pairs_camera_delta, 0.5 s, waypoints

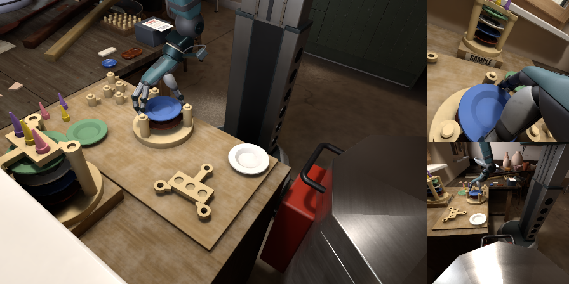R -148 -96 785, 3 88 48, -89 25 -39, 96, tips 15 -18 120, 21 104 125, 4 101 125. Camera 1294, 5 -72 -70

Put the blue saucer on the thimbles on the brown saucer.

position x=+0 y=+0 z=+0 rotation rx=-0.1 ry=-0.1 rz=-0.3 thumb thumb_x=+0 thumb_y=-6 thumb_z=-3 index index_x=+0 index_y=+11 index_z=-6 middle middle_x=+0 middle_y=+13 middle_z=-4
